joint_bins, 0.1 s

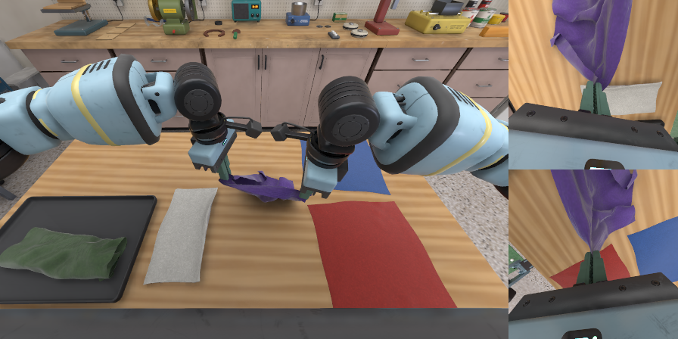R joints 104 35 -76 119 85 -98 7, 417 -112 1002, 6 6 -100, 97 -26 5, 3. L joints 113 28 -88 102 92 -86 -34, 474 70 997, 3 -10 -99, -94 32 -6, 3. Torso joints 447. Base. Head 0 49. Camera 169 0 1357, 66 0 -75, 0 -100 0

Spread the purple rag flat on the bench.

132 128 132 126 131 126 122 13 132 131 132 133 130 126 137 13 128 128 128 128 128 128
